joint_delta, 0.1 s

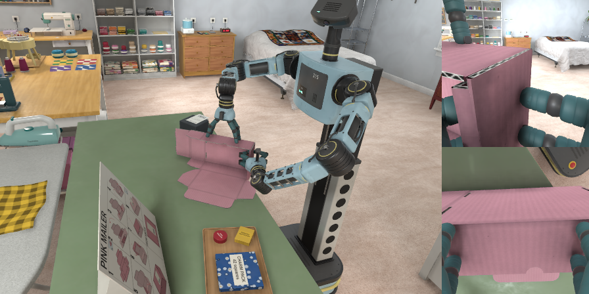R joints 74 31 -79 101 76 -91 -73, 464 -69 1029, 5 6 -100, -78 63 0, 112, tips 19 -66 131, 19 66 131, -19 66 131, -19 -66 131. L joints 58 41 -107 85 5 56 132, 354 -3 963, -21 -98 0, -98 21 1, 6, tips 19 11 106, 19 -11 107, -19 -11 109, -19 10 104. Torso joints 799. Base. Camera 874 1073 1655, -29 -82 -49, -95 31 4

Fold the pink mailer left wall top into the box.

R491505496499491512505490t502504501i500481505m500500500r500500500 L521458484433473582528494t500492496i500518480m500521475r500488498 T499 B500500500
